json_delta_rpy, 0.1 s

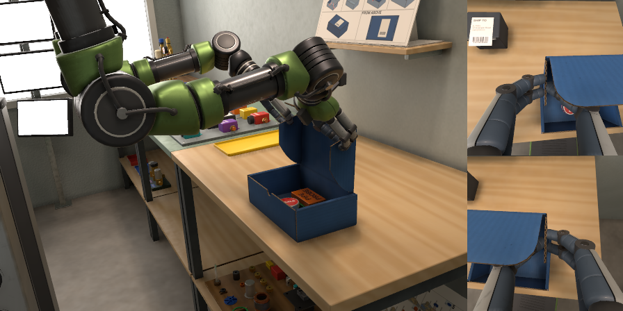R 592 -68 1005, 57 14 -81, 25 -97 0, 0, tips 0 -7 142, 12 9 146, -12 8 143. L 567 153 1007, 58 -1 -81, -3 -100 0, 0, tips 0 8 142, 12 -7 145, -12 -7 143. Base. Camera 130 -853 1301, 26 91 -33, 95 -30 -9

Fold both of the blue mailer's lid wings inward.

{"right": {"position": {"x": -0.4, "y": 0.7, "z": -0.6}, "rotation": {"roll": 0.1, "pitch": 0.4, "yaw": -0.5}, "index": {"index_x": 0.0, "index_y": 2.6, "index_z": 1.6}}, "left": {"position": {"x": -0.4, "y": 0.2, "z": 0.2}, "rotation": {"roll": -0.3, "pitch": -0.2, "yaw": 0.4}, "index": {"index_x": 0.0, "index_y": -1.5, "index_z": 0.3}}}
